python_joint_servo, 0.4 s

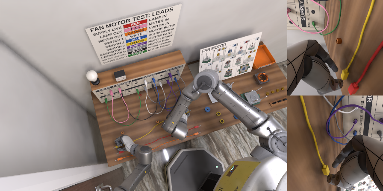R joints 92 28 -119 105 -109 102 -70, 456 -230 30, -33 -67 -67, 90 -44 0, 9, tips 16 33 134, 16 68 136, 7 47 80, -11 44 71. L joints 80 48 -120 113 9 -77 74, 656 227 31, 37 64 -67, -86 50 1, 9, tips 16 -32 134, 17 -69 135, 7 -47 80, -11 -43 71. Torso joints 753. Base. Camera 480 174 1187, 22 -25 -94, -77 -64 -1
right.servo_j([1.614, 0.480, -2.076, 1.831, -1.895, 1.776, -1.228])
right.gripper.move(0.009)
right.move_thumb(0.016, 0.033, 0.134)
right.move_index(0.016, 0.068, 0.136)
right.move_middle(0.007, 0.047, 0.080)
right.move_ring(-0.011, 0.044, 0.071)
left.servo_j([1.397, 0.838, -2.102, 1.970, 0.151, -1.345, 1.293])
left.gripper.move(0.009)
left.move_thumb(0.016, -0.032, 0.134)
left.move_index(0.017, -0.069, 0.135)
left.move_middle(0.007, -0.047, 0.080)
left.move_ring(-0.011, -0.043, 0.071)
torso.move(0.753)
base.move(0.000, 0.000, 0.000)

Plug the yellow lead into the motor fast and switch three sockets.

right.servo_j([1.587, 0.461, -2.086, 1.805, -1.913, 1.765, -1.221])
right.move_index(0.016, 0.069, 0.135)
right.move_ring(-0.011, 0.044, 0.072)
left.servo_j([1.377, 0.819, -2.116, 1.939, 0.133, -1.335, 1.313])
left.gripper.move(0.010)
left.move_thumb(0.015, -0.032, 0.134)
left.move_ring(-0.011, -0.044, 0.071)
